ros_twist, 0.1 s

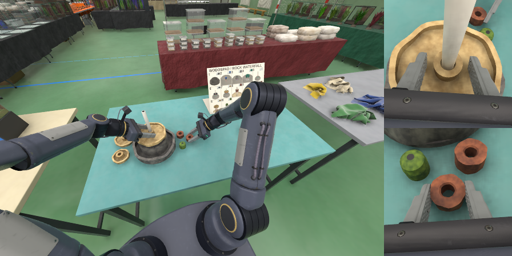R 489 -192 19, 17 74 -64, 97 -23 0, 42. L 516 10 128, 19 -74 -64, -97 -25 0, 54. Base. Head -21 47. Camera 47 -30 607, 63 -25 -73, -37 -93 0

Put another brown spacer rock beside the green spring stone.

right_twist: {linear: {x: 0.000, y: 0.000, z: 0.000}, angular: {x: 0.00, y: 0.00, z: 0.00}}
right_gripper: {position: 0.060}
left_twist: {linear: {x: 0.001, y: 0.005, z: 0.000}, angular: {x: 0.00, y: 0.00, z: 0.00}}
left_gripper: {position: 0.027}
cmd_vel: {linear: {x: 0.000, y: 0.000}, angular: {z: 0.00}}
head: {pan: 0.00, tilt: 0.00}
